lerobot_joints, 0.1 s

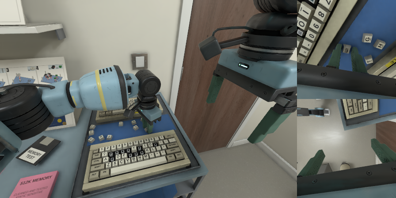R joints 154 42 -94 112 -55 99 -31, 389 -175 231, -1 0 -100, 97 22 -1, 110. L joints 120 10 -92 78 95 -89 13, 535 5 23, 0 0 -100, 82 57 0, 24. Torso joints 412. Camera 199 0 401, 82 0 -57, 0 -100 0
{"right_j1.pos": 154.0, "right_j2.pos": 42.1, "right_j3.pos": -93.6, "right_j4.pos": 112.1, "right_j5.pos": -55.2, "right_j6.pos": 99.5, "right_j7.pos": -30.9, "right_grip.pos": 100, "left_j1.pos": 120.4, "left_j2.pos": 9.8, "left_j3.pos": -92.5, "left_j4.pos": 78.2, "left_j5.pos": 94.8, "left_j6.pos": -89.1, "left_j7.pos": 12.7, "left_grip.pos": 22, "t1.pos": 412.4}

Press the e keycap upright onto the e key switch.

{"right_j1.pos": 154.0, "right_j2.pos": 42.1, "right_j3.pos": -93.6, "right_j4.pos": 112.1, "right_j5.pos": -55.2, "right_j6.pos": 99.5, "right_j7.pos": -30.9, "right_grip.pos": 100, "left_j1.pos": 120.3, "left_j2.pos": 9.8, "left_j3.pos": -92.5, "left_j4.pos": 78.2, "left_j5.pos": 94.7, "left_j6.pos": -89.1, "left_j7.pos": 12.7, "left_grip.pos": 9, "t1.pos": 412.5}
